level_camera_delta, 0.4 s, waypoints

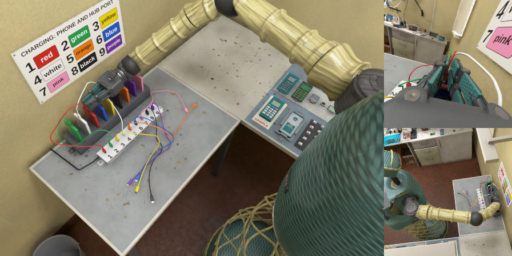R -326 918 674, -62 12 -78, -79 -1 62, 11. Camera 1117, 6 84 53, 100 -7 0

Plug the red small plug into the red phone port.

R498500499500500500495
